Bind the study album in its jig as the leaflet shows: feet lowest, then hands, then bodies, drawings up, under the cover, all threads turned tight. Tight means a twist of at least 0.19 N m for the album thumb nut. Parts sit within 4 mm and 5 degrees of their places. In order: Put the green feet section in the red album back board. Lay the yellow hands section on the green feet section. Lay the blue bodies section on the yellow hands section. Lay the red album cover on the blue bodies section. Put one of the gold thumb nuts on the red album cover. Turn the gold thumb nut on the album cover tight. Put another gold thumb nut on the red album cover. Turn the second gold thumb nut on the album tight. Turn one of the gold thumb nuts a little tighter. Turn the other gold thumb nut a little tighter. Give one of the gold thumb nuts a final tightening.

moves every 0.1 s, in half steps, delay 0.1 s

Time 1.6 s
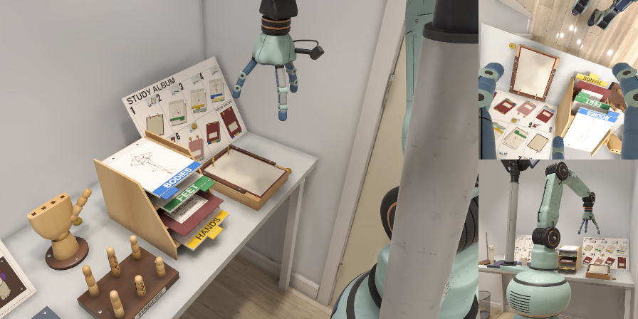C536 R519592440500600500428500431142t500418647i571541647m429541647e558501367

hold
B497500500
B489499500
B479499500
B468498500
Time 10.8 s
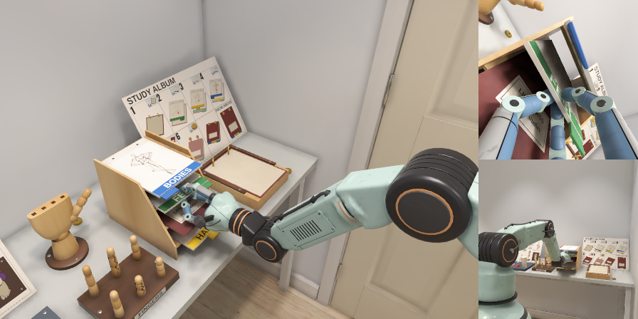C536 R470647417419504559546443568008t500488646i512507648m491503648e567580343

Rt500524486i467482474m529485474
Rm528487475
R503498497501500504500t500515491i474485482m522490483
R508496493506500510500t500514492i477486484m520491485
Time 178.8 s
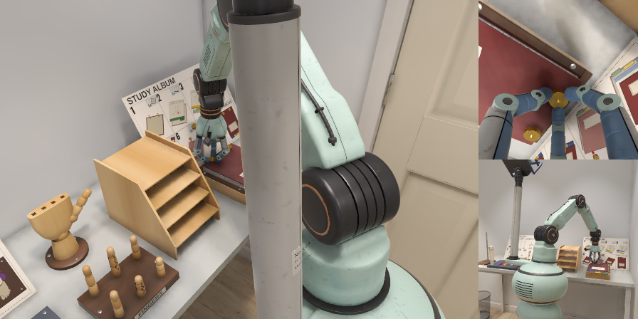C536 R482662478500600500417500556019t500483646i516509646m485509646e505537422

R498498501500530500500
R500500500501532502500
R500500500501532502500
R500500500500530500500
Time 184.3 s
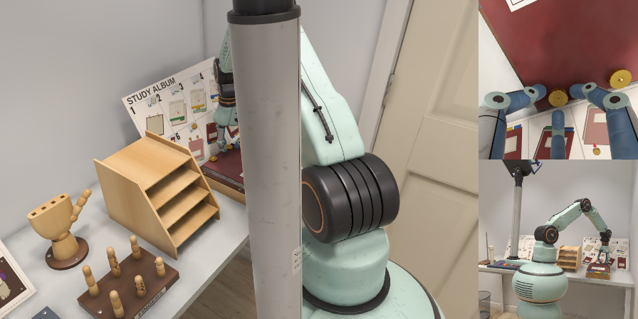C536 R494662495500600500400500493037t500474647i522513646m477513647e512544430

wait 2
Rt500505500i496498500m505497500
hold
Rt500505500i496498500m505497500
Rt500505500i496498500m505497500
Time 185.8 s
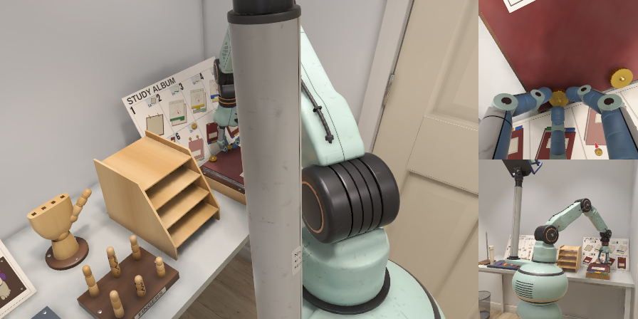C536 R494662495500600500400500497020t500482646i516510646m486508646e512544430

R499498498500530500500
R499498498500530500500
R500498500500530500500
R500498500500530500500i478491488m516486489
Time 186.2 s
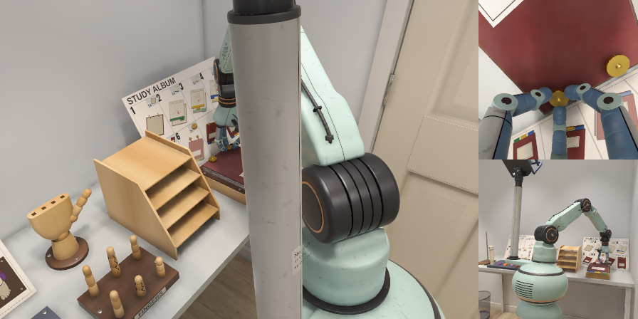C536 R494662495500600500402500519020t500482646i518507646m487510646e512544430

R500498500500530500500t500513494i480494491m512487492
R500498500500522500500t500511495i482496492m510487493
R500498500500510500500
Rt500513494i480494490m512486491
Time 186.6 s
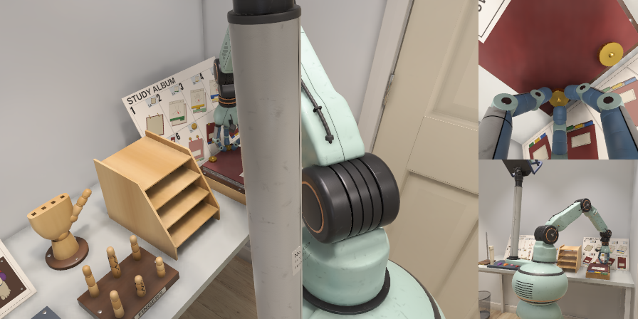C536 R494662495500600500407500536020t500482646i518508646m487510646e512544430

Rt500515493i478493489m515485490
Rt500516492i477493488m515485489
hold
Rm515484489
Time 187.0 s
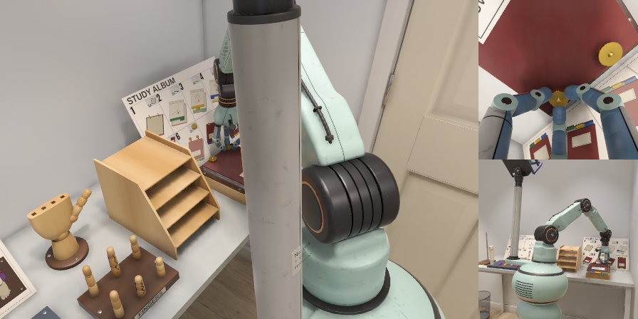C536 R494662495500600500407500537020t500482646i517508646m487509646e512544430

hold
hold
R500498500500514500500
R501498502500526500500
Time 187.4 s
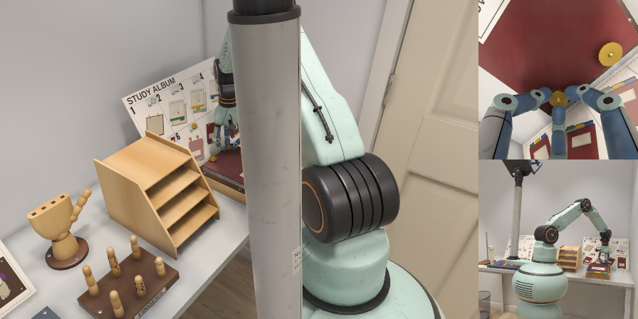C536 R494662495500600500407500538020t500482646i517508646m486509646e512544430

R501498502500530500500
R500498500500530500500
R500498500500530500500t501516492i477494488
R500498500500530500500
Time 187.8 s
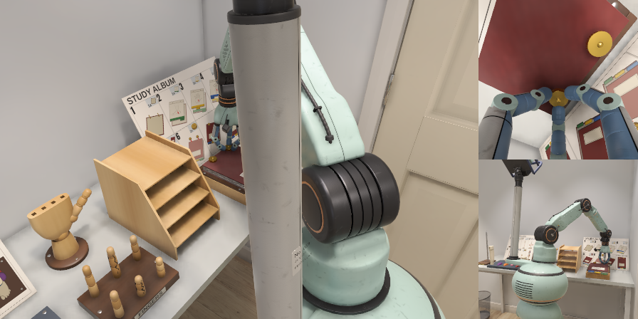C536 R494662495500600500418500557019t500482646i517508646m486509646e512544430

R500498500500532500500
R500498500500528500500
R500498500500518500500
hold
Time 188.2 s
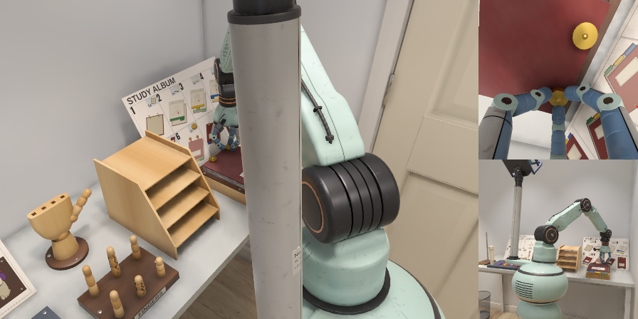C536 R494662495500600500432500573019t500482646i516508646m486508646e512544430

Rt501513494i484496493m512488492
Ri486490492m516493491
Ri486490491m516493490
R502506499t500505497i492493495m510497494
R502502499t500495500i502500499m498503499
R502500499t500488502i510504502m490508502
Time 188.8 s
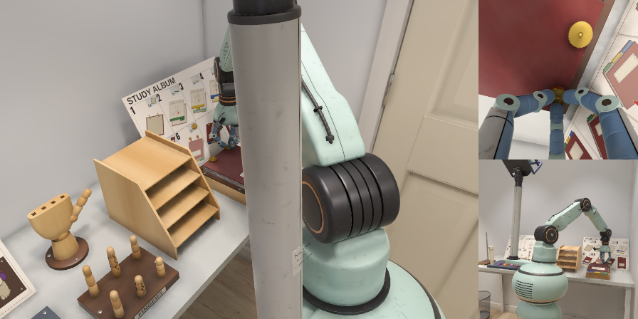C536 R494661495500600500433500574012t500486644i512509645m488505645e512543430

R502498499t500487502i512505502m488509502
R500498500t500488503
R500498500502492499500t500496501i505502501m495503501
R499502498502454499500m499501500
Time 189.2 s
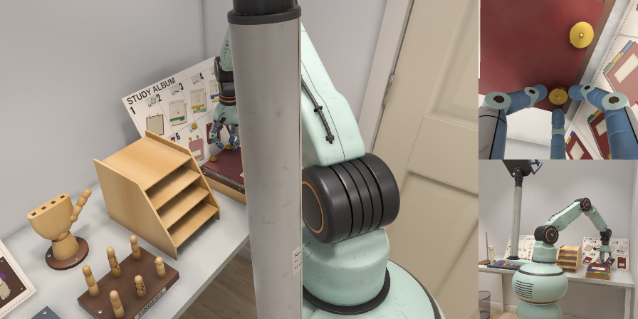C536 R494661495500600500433500574035t500474646i522513646m478512646e512543430

R497504497500414500500t500501500
R500504497500394500500
R502504499500400500500i499500500
R500504500500436500500
